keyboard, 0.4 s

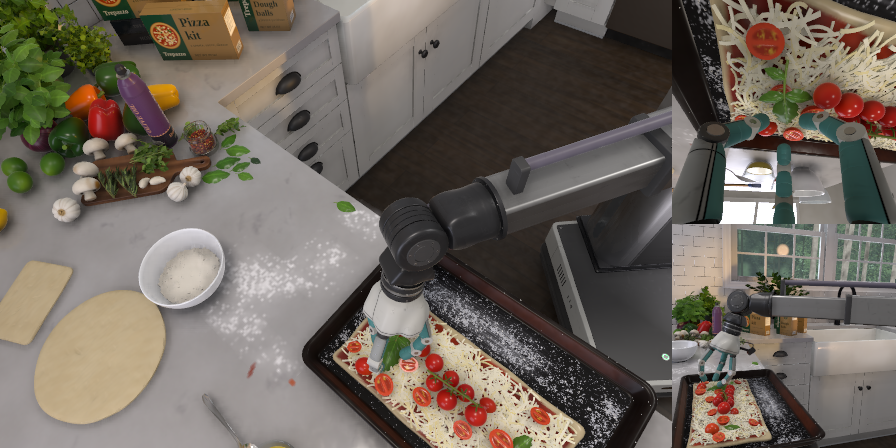R -15 717 213, -18 93 -31, 52 -18 -84, 39, tips 0 -28 147, 24 14 146, -24 14 147. Camera 765, -11 84 54, 99 14 0

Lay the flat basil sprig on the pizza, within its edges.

> r43 k1
